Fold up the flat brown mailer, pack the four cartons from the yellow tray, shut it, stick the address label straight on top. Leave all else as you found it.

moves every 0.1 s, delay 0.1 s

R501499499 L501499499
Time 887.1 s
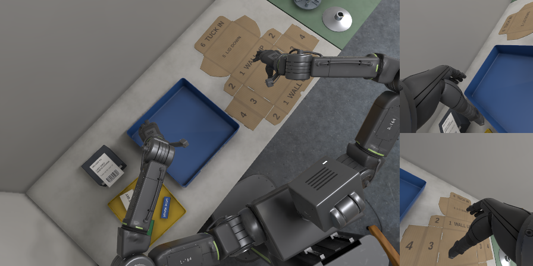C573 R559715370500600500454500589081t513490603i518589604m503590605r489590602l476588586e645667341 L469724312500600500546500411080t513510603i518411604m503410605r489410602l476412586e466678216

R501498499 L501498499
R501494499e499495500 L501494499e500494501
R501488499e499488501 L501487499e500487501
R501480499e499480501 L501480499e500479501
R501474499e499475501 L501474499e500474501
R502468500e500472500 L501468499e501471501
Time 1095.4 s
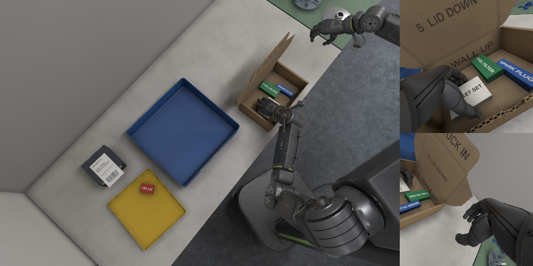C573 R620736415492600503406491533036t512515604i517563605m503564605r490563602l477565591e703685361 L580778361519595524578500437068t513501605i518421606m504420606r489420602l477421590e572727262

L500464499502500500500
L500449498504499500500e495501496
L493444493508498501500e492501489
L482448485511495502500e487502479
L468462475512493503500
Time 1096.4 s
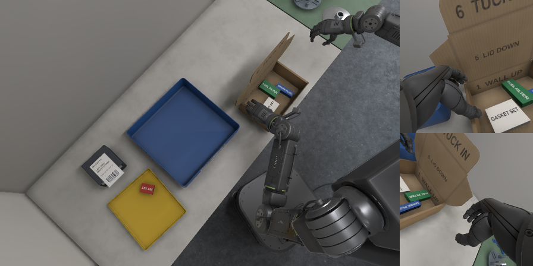C573 R620736415492600503406491532036t512515604i517563605m503564605r490563602l477565591e703685361 L561753349509589545584517449068t513501605i518420606m504420606r489420602l477422590e562727242

L444499459506491506500
L444499459504492506500
L444498459503492505500
L444498459501493505500e477480465
L444498459499493504500e475478468
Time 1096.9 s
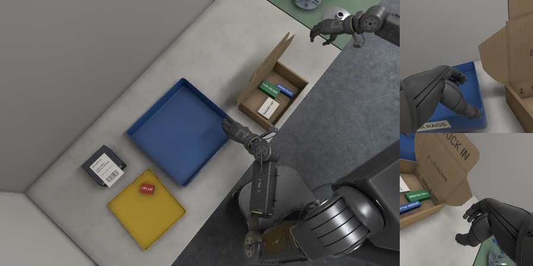C573 R620736415492600503406491533036t512515604i517563605m503564605r490563602l477565591e703685361 L537753332497585552588527461068t513501605i518420606m504420606r489420602l477422590e553722224

L444498460497493504500e474476472
L443498460495493503500e474475475
L444498461494493503500e474473478
L444498461492493502500e472471481
L444498461490493502500e471469484
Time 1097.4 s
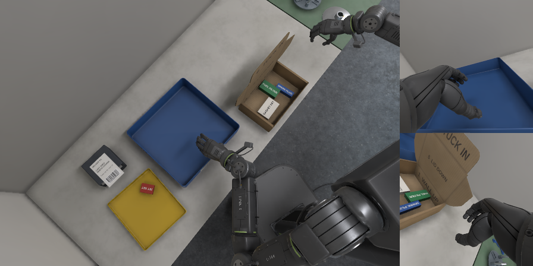C573 R620736415492600503406491533036t512515604i517563605m503564605r490563602l477565591e703685361 L511752313487587547590530469068t513501605i518420606m504420606r489420602l477422590e540709209

L443498461488493501500e469467488
L443497462486493500500
L443497462485493499500
L444497462484493498500
L444497462483493497500e470464502
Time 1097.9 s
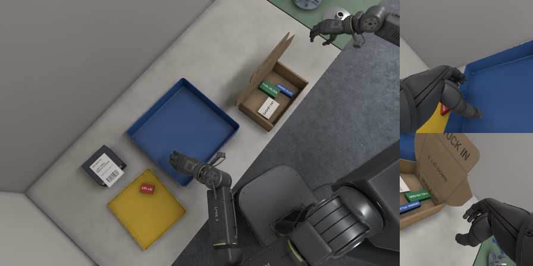C573 R620736415492600503406491533036t512515604i517563605m503564605r490563602l477565591e703685361 L489752298483594531593525473068t513501605i518420606m504420606r489420602l477422590e529697205

L443497462482493496500e471466507
L444502463481493495500e475474512
L445511464480492494500e482489518
L452519468480492493500
L460523474480492492500
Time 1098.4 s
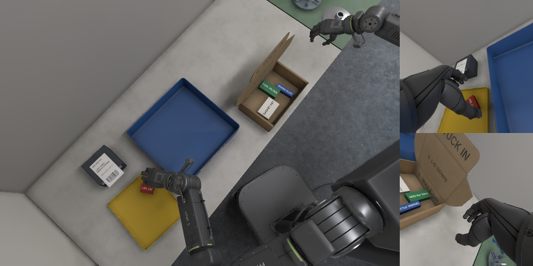C573 R620736415492600503406491533036t512515604i517563605m503564605r490563602l477565591e703685361 L465753282488599504597512477068t513501605i518420606m504420606r489420602l477422590e518685208

L474520483484495493500
L487512492490497496500
L497505497
hold
hold
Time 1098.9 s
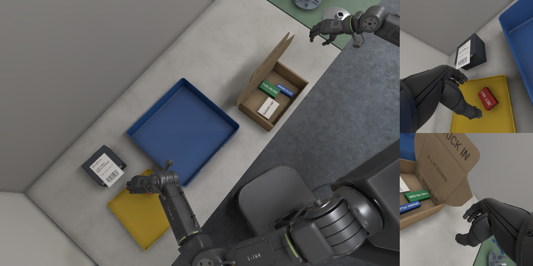C573 R620736415492600503406492533036t512515604i517563605m503564605r490563602l477565591e703685361 L454760274497599483599500483068t513501605i518420606m504420606r489420602l477422590e516689217

hold
hold
hold
L501509500t500499500i500499500r500502500l499499500
L502519500t500496500i500501500m500501499
L502529500t500499500m500502500
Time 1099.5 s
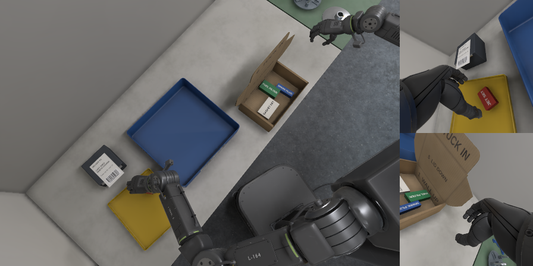C573 R620736415492600503406491533036t512515604i517563605m503564605r490563602l477565591e703685361 L454761274497598483599500483068t513501605i518420606m504420606r489420602l477422591e516690217

L502533500t500498500i500501500m500501500
L502531500t500496500i500502500m500501500
L502527499t499500500i500499500
L501523499i500501500
L501519499
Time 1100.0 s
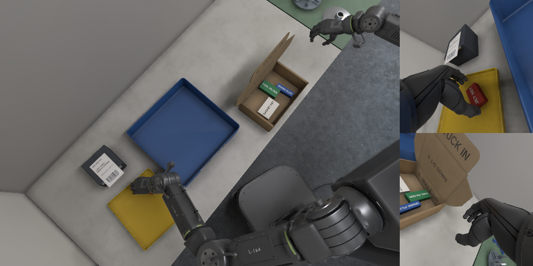C573 R620736415492600503406491533036t512515604i517563605m503564605r490563602l477565591e703685361 L454774274497598483599500483062t513497605i518422606m504422605r489422602l477421590e520698222

L501513500t500501500
L501506500
hold
hold
hold
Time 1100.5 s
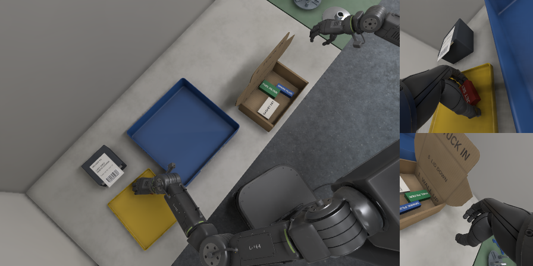C573 R620736415492600503406491533036t512515604i517563605m503564605r490563602l477565591e703685361 L454779274497598483599500483064t512499605i518422606m504422605r489422602l477421590e521701225

Lt500496500i500504500m500506500r500506500l500505501
Lt500490500i500510500m500511500r500511500l500511501
Lt500490500i500510500m500512500r500512500l500507501
Lt500491500i500509500m500505500r500505500l500506500
Lt500502500i500499500m499500500r501500500l500504500
Lt500497500i500500499m500500499r501500500
Lm500501500
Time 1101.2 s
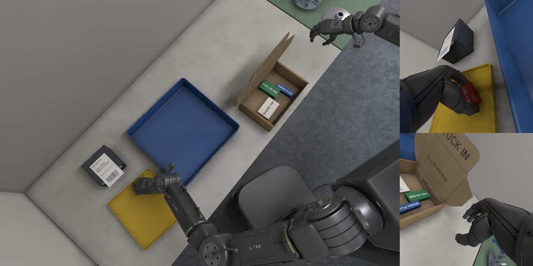C573 R620736415492600503406491533036t512515604i517563605m503564605r490563602l477565591e703685361 L454779274497598483599500483048t513493605i518432606m503432605r489432602l477433592e521701225

hold
L501493499i500502500m500502500l500501500
L501481499t500496500
L501470499
L501465499
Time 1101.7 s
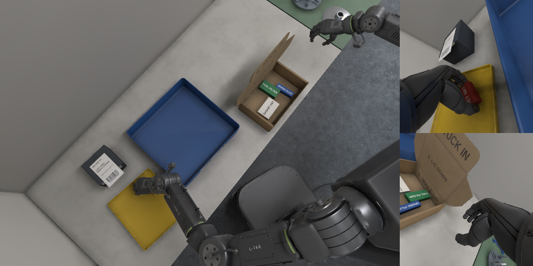C573 R620736415492600503406491533036t512515604i517563605m503564605r490563602l477565591e703685361 L454777274497598483599500483048t513492605i518431605m503432605r490432602l477435592e521700224

L501469499
L501481499
L501491500
hold
hold
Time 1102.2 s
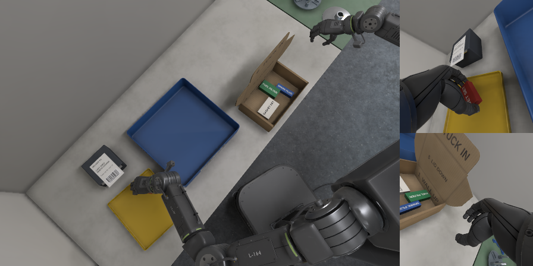C573 R620736415492600503406491533036t512515604i517563605m503564605r490563602l477565591e703685361 L454767274497598483599500483048t513492605i518431605m503432605r490432602l477435592e518694219

hold
L507489503500505500500e495490494
L515478507500510500500
L525466513500516500500
L533462517500520500500
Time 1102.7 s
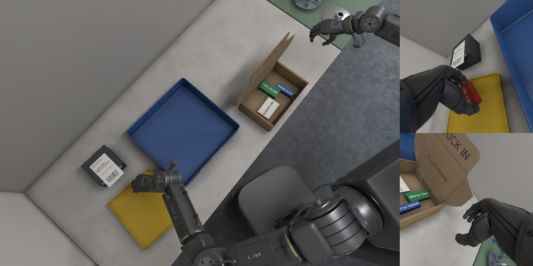C573 R620736415492600503406491533036t512515604i517563605m503564605r490563602l477565591e703685361 L457762276496598483597500477048t513492605i518431605m503432605r490432602l477435592e517691217

L540466522500523499500
L546475525500524499500
L550486529500524499500
L554494531500524499500
L555498532500524499500
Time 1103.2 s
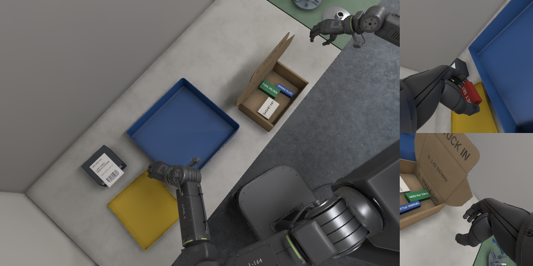C573 R620736415492600503406491533036t512515604i517563605m503564605r490563602l477565591e703685361 L474751286490598485585500447048t513492605i518431605m503432605r490432602l477435592e514681211

L556500532500524499500
L556500532500524500500
L556500532500524500500
L556499532501524500500
L556499532501524499500
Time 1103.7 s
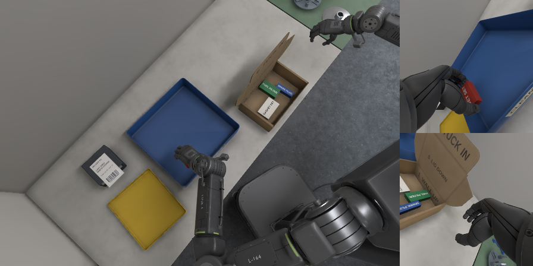C573 R620736415492600503406491533036t512515604i517563605m503564605r490563602l477565591e703685361 L497751300486598489561500421048t513492605i518431605m503432605r490432602l477435592e516686213

L556499532501524499500e504519518
L555500532500524499500t499496500
L554500532500524499500
L554500532500524499500
L554499532500524500500
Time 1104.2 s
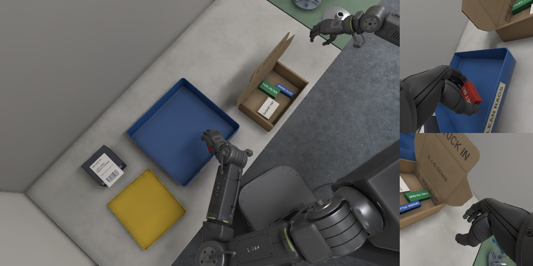C573 R620736415492600503406491533036t512515604i517563605m503564605r490563602l477565591e703685361 L520751314483598494530500405048t512492605i518431605m503432605r490432602l477435592e518695220

L554499531501524500500
L554499531501524500500
L554499532501524499500
L552500534500524499500
L549500536500524499500
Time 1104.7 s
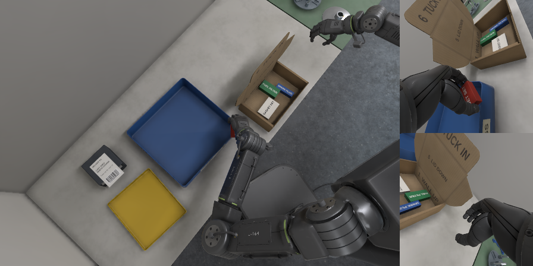C573 R620736415492600503406491533036t512515604i517563605m503564605r490563602l477565591e703685361 L543751329482598501495500400048t512492605i518431605m503432605r490432602l477435592e522705233

L543500541500524500500
L537500546500523500500
L531501550500523499500
L528501553501523499500
L525502555501524499500
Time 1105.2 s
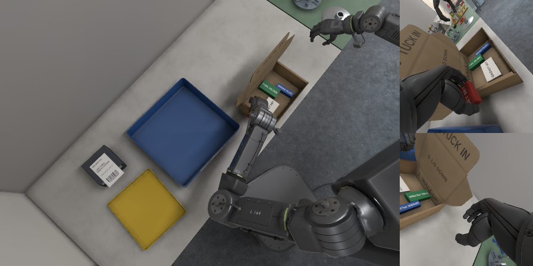C573 R620736415492600503406491533036t512515604i517563605m503564605r490563602l477565591e703685361 L560752348484598506461499408048t512492605i518431605m503432605r490432602l477435592e527710254

L524504553501523499500
L518516541501518500500
L512530526501511500500
L505542512501505500500
L501547503
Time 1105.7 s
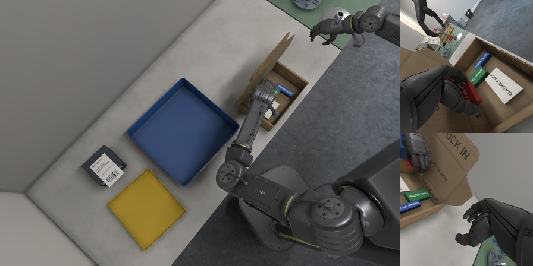C573 R620736415492600503406491533036t512515604i517563605m503564605r490563602l477565591e703685361 L568759367486598510438499422048t512492605i518431605m503432605r490432602l477435592e532708275

L499545499
L498541497
L499533498
L499527498
L500516498
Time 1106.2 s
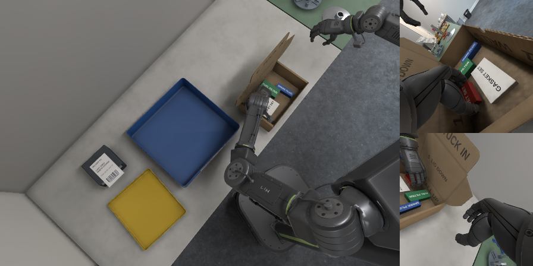C573 R620736415492600503406491533036t512515604i517563605m503564605r490563602l477565591e703685361 L568776367486598511437500422048t512492605i518431605m503432605r490432602l477435592e539711277

hold
hold
L499500498t501496500
hold
hold
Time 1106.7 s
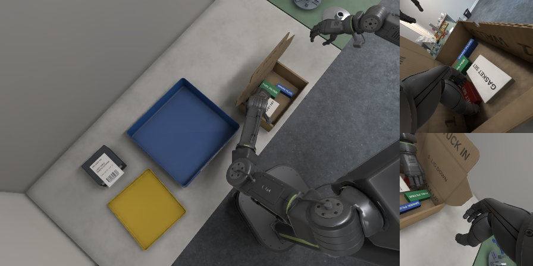C573 R620736415492600503406491533036t512515604i517563605m503564605r490563602l477565591e703685361 L568779367486598511437500422048t513492605i518431605m503432605r490432602l477435592e541712277

hold
hold
hold
L499499498
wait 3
R492492497500501502500t500503500i500498500m500498500r500498500l500497500 Lt500497500
R484485496500503504500t500504500i500499500m500499500r500497500 L500497498t500499500i500501500m500501500
R472476495500504506500t501514497i500493499m500497499 L500487498t500501500i500499500m500499500r500499500l500499500
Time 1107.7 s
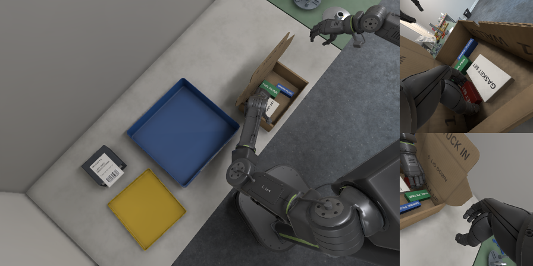C573 R620735415491600503406491533035t512515604i517563605m503563605r490563602l477565591e703685361 L568779367486598511437500422048t513492605i518431605m503432605r490432602l477435592e540712277

R464470493500505507500t500500501i500500501m501500500 L500474498t500501500i500498500m500498500r500498500l500498500
R459465492500506509500t501509499i500495500m500497500 L500457499t500502500i500497500m500497500r500497500l500497500
R459464492500506509500t500496501i500501500m500499501 L501445498500500499500t500503500i500497500m500497500r500497500l500497500
R465469493499506508500 L504442490500497497500t500505500i500494500m500493500r500493500l500492500e478488492
R473475494499504506500i500502500 L508447480499494494500t500503500l500490499e480492485
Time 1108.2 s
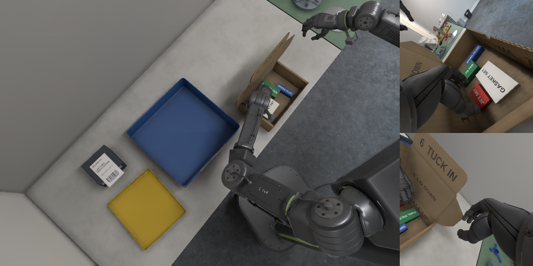C573 R605723413481598503410481540022t513524604i517558605m503560605r490560602l477563591e698686363 L568767367486598511438500422053t513495605i518428605m503429605r490429602l477432592e536710275

R483485496500503504500m500499500 L511461472499492492500
L512476470499491491500m500499500
L509489477
L505496488500496496500
hold
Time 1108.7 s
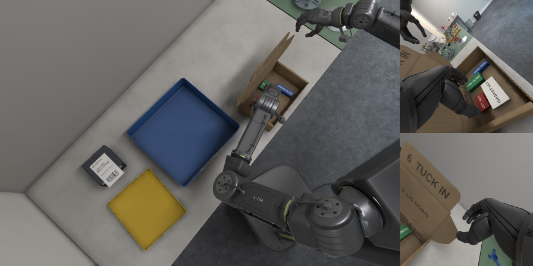C573 R598717412476597504413477543027t513520604i517560605m503560605r490560602l477563591e694687364 L572752358495599509446505416062t513498605i518424605m503423605r490423602l477422591e530709267

hold
hold
hold
B500497501
B498490506
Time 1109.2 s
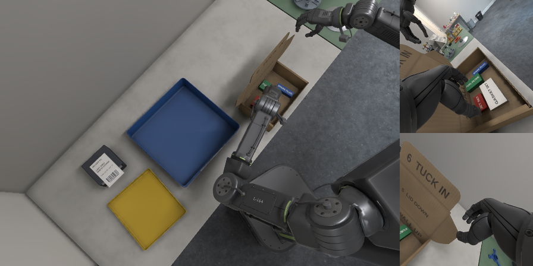C573 R598717412476597504413477543027t513520604i517560605m503559605r490560602l477563591e694687364 L573752357496599509447506415062t513498605i518424605m503423605r490423602l477422591e530710266

B495480513
B493469520
B491459526
B489451532
B488445536
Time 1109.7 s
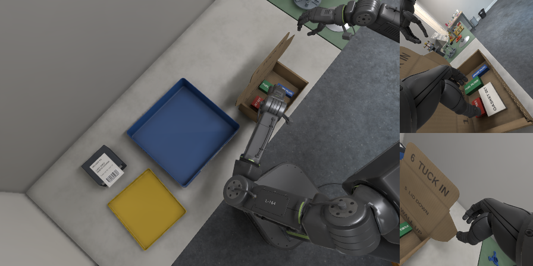C573 R601717414476597503411477539027t513520604i517560605m503559605r490560602l477563591e700687372 L578752358496599509452506413062t513498605i518424605m503423605r490423602l477422591e542710265

B488440539
B488438540
B487438541
B487440539
B488443537
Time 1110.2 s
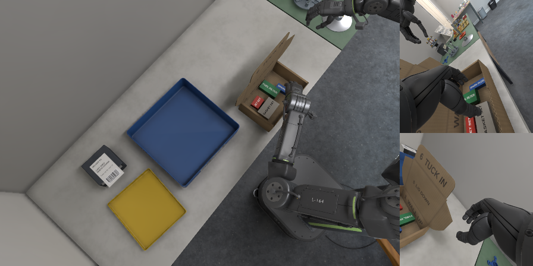C573 R609717421476597499406477526027t513520604i517560605m503559605r490560602l477563591e712687392 L595752362494599508464506407062t513498605i518424605m503423605r490423602l477422591e571710264

B490449533
B491457528
B493466522
R498499497500500500500 B495476516
L499499497 B497487509
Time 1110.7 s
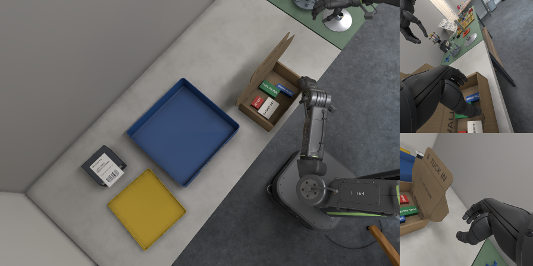C573 R615717427476597496404476515027t513520604i517560605m503559605r490560602l477563591e720687410 L607752367493599507475506403062t513498605i518424605m503423605r490423602l477422591e594710267

hold
hold
hold
hold
hold
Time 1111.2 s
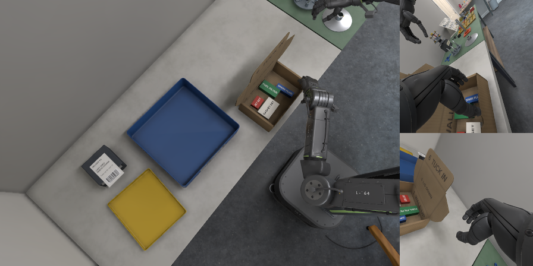C573 R615717427476597496404477514027t513520604i517560605m503559605r490560602l477563591e721687413 L608752367493599508477506403062t513498605i518424605m503423605r490423602l477422591e597710267

hold
Rt513504501i501510501m500504501r500501500
Rt534521494i502528498m500519503r499511502l499503500
Rt542538481i503545488m500547496r497532499l496511499
Rt529550467i504547477m500559483r496547490l492525493
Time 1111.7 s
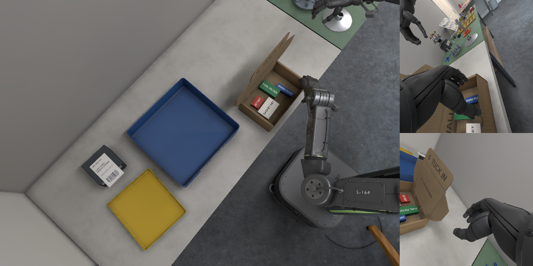C573 R615717428476597496404476514032t529525605i518572606m503566607r490563603l477563591e721687413 L609752367493599508477506403062t513498605i518424605m503423605r490423602l477422591e597710268

Rt498551463i503529482m501545479r497546480l492531486
Rt491531475r498528482l494524485
Rt488514490i501506494m500508492r499512489l497513490
Rt494504499r500504495l499506494
R499498497i500502497l499505495 L499499498i500504500m500503500r500502500l500502501
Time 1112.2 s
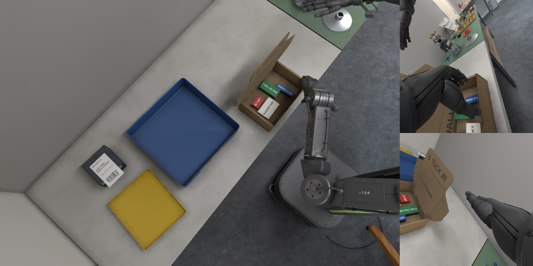C573 R615717427476597496404476514026t549586563i523620583m504629586r485620584l467600575e721687413 L609752367493599508477506403062t513498605i518424605m503423605r490423602l477422591e597710268

R491492494499501502500i500501499m500501498 L492496494501496497500t500494500i500509500m500508500r500508500l500508501
R481485489499502503500i500500499 L483493490502493493500t500490500i500513500m500512500r500511500l500512501
R469480480498504505500 L473490485503488489500t500490499i500512500m500512500r500512500l500512500
R460479470499504505500m500501498 L466488481504485486500t500491499i500505500m500505500r500507500l500504500
R455486460500503505500m500501499 L461486479504483485500t500492500i500504500m500505500r500505500l500504500
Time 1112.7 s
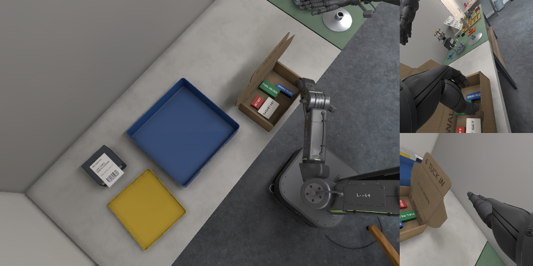C573 R610713425473596495405474516024t547587563i523620581m503628587r485621582l466604571e717688413 L604750365499600509484509402041t513489605i518436605m503435605r490434602l477434592e596709264

R455493454501502505500m500502497 L460485478505483484500t500498500m500502500r500503500
R457500451502501504500 L461485478505483484500m500502500l500501500
R459503450503500504500 L461485478505483484500t499500500i500500501l500501500
R460505449503500504500 L461485479504483485500t500495500i500502500m500501500
R460505449503500504500m500502497 L461486479504483485500t500498500i500501500m500501500
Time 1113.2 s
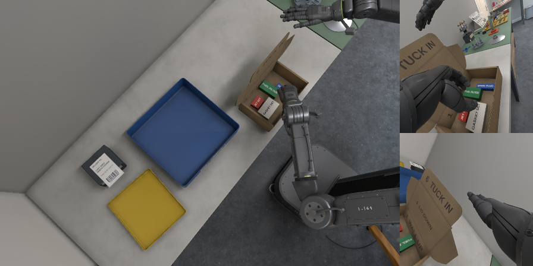C573 R591711407467594497407468519024t547587563i523620581m503627588r485622582l466604571e700694407 L588744357519597518511516402032t513484604i518440605m503439605r490439602l477437592e593705252

R459505449503500504500 L462486479504483485500t500498500i500501500m500501500
R461505451503500504500 L462486478504482484500i500499500
R466504457m500502497 L462486478504483484500
R474503466502500503500 L462486479504483484500
R484501479 L463485479504483485500
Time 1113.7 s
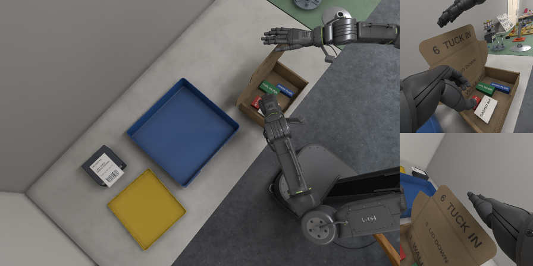C573 R572713384462593501409463517024t547587563i523620581m503627589r485622582l466604571e681701394 L570737347536588532542515410028t513481604i518440605m503440605r490440602l477438592e592701242

L464486480504482485500
L463486479504482485500
L463486480505483484500
L462486480505483484500
L461486485504483485500
